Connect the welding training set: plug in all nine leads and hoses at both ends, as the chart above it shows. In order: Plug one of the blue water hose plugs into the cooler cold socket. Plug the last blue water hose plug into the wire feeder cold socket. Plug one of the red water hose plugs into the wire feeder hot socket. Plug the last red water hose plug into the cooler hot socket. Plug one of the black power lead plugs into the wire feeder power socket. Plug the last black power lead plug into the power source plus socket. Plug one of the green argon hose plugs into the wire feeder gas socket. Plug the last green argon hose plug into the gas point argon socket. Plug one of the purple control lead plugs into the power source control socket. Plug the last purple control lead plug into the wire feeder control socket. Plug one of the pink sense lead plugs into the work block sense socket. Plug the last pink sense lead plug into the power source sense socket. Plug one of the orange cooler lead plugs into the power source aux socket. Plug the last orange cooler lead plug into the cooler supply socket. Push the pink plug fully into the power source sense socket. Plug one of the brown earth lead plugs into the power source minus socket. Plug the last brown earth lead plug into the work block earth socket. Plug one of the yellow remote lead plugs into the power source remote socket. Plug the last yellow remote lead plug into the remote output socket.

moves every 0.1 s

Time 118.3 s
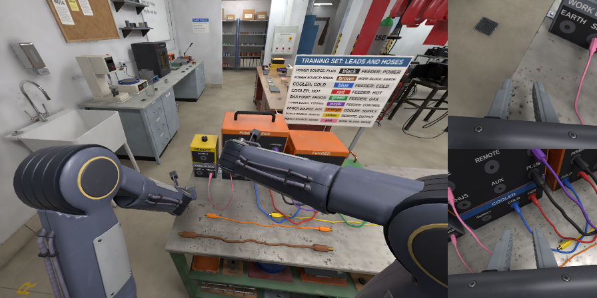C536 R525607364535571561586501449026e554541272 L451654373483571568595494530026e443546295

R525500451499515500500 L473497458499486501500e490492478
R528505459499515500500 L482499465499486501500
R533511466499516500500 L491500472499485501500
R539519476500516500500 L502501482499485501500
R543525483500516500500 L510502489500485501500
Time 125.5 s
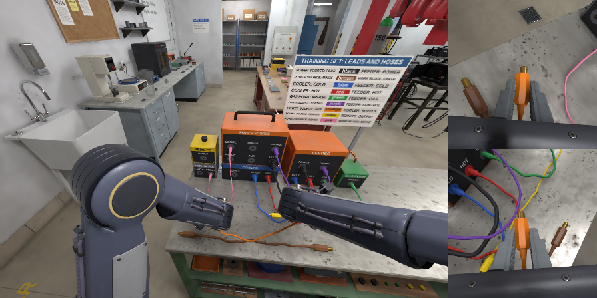C536 R572632337556573539551507414017e568541261 L470655352460574554570486570017e462546294

R462488495502481501500 L497508489503518496500
R463491504502482502500 L504508498502517497500
R466495515501482502500 L511508509502517497500
R470501530501482502500 L520508523502516496500
R473505541502483501500 L527507534503516496500
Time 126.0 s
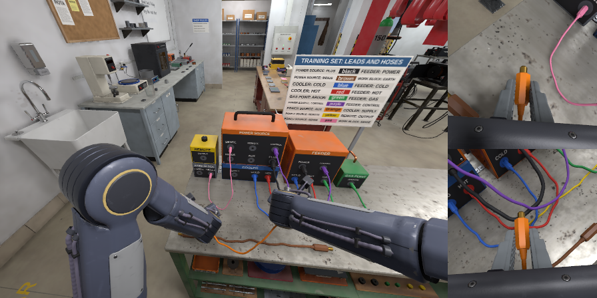C536 R556630343540573556574510434017e569541259 L474659355481573565585479548017e459546294

R474507549502483501500 L533506542503516497500
R475508551502483502500 L536506543503516497500
R475508550502482502500 L537505543503517496500
R473508551503482502500 L538505543503517496500e489521535
R471508551503482502500 L539505543503517496500e479526540
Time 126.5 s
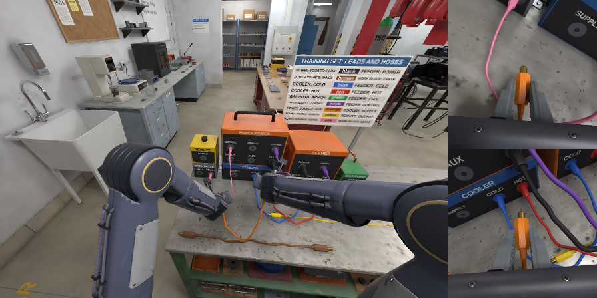C536 R541635373516571568592515463017e560543276 L495664379508570571594472517017e460554308

R471508549502482502500 L539504542503517496500e479528538
R474507543502483501500 L536503536503516496500e483527531
R478505536502486501500 L530502529503514496500e488524525
R483503526502489501500 L522501521503510497500e490520519
R490501516501493501500 L515499514502506498500e490516514
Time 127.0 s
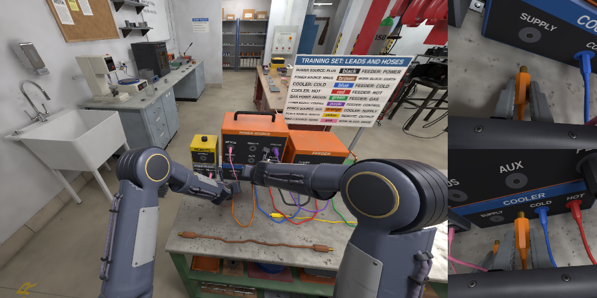C536 R530638391498570571598516487017e556550291 L510666394528567569594467494017e453567323

R496500507 L507499507501503499500
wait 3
L500499499
R500500499
hold
R500500498
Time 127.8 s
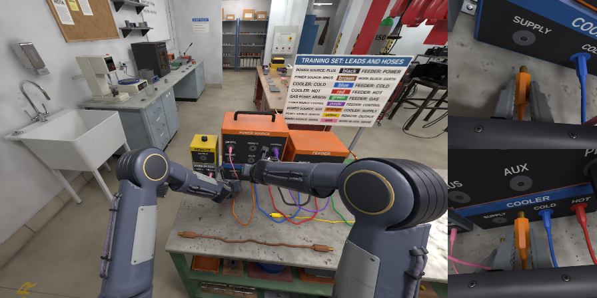C536 R529639393496570572598517489017e557551293 L512666396531566569594466491017e451569325

hold
hold
R500499499
R500499500 L500499500
R501498503 L500498503
R502498508 L500498508
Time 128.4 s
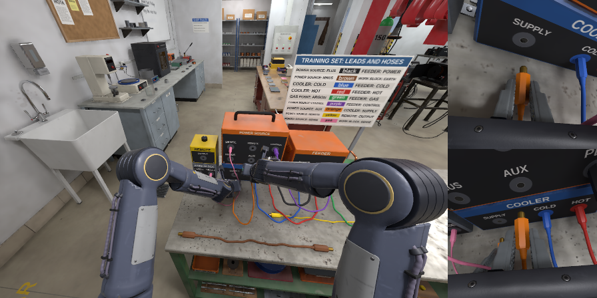C536 R529638394496570572598517489017e557551293 L512666397531566569594466491017e451569325

R504497514500499500500 L500497514
R504497518 L499497518499500500500
R504497518 L500497518
R503497516501500501500 L500498516
R502497513 L501498513
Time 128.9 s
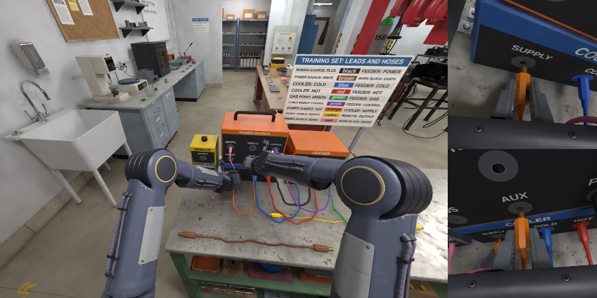C536 R531637403495570572598518490017e561555299 L512665407531567568594466492017e455570325

R501498512 L500499512
R501499511 L501499511
R501499512 L501499513
R501499512 L501499512
R502499513 L501499513
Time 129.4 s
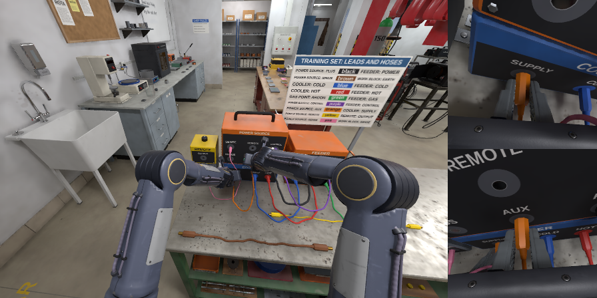C536 R532637408495570571598518490017e562559304 L512665412531567567594466492017e461571327

L501499509
R501499509
hold
hold
R501499506 L501499506e501501501
R500499503501500500500 L501499503
